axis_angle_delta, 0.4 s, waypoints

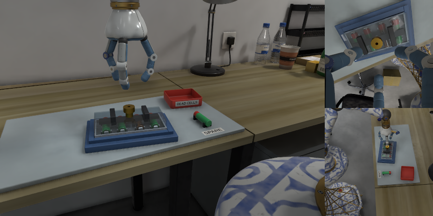R 543 20 165, 0 0 -100, -96 -28 0, 60, tips 0 -38 146, 33 19 146, -33 19 146. Base. Camera 92 300 326, 69 -59 -41, -64 -76 1

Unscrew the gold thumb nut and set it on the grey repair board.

position: 0.6 0.0 -0.2; rotation: 0.00 0.00 -1.00 5.5; gripper: 6.0; thumb: 0.0 0.0 0.0; index: 0.0 0.0 0.0; middle: 0.0 0.0 0.0
base: 0.0 0.0 0.0
